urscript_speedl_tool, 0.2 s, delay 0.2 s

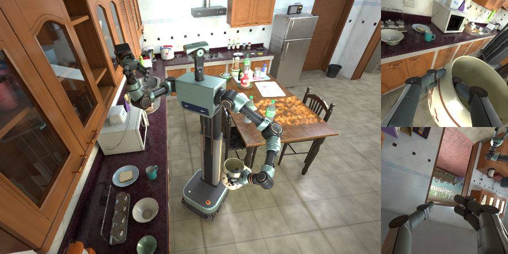R -256 330 814, 48 30 -82, 78 29 56, 36, tips 0 -27 146, 12 26 146, -12 26 146. L 186 950 720, -63 51 58, 54 -26 81, 2, tips 0 7 144, 12 -4 145, -12 -20 145. Camera 1256, -4 61 79, 100 6 0

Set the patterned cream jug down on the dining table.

speedl(in_tool([0.000, 0.000, 0.000, 0.00, 0.00, 0.00]), a=5) # right
rq_move(182) # right
set_thumb([0.000, 0.000, 0.000]) # right
set_index([0.000, 0.000, 0.000]) # right
set_middle([0.000, 0.000, 0.000]) # right
speedl(in_tool([-0.180, 0.149, 0.035, -0.08, -0.04, 0.04]), a=5) # left
rq_move(255) # left
set_thumb([0.000, 0.000, 0.000]) # left
set_index([0.000, 0.000, 0.000]) # left
set_middle([0.000, 0.000, 0.000]) # left
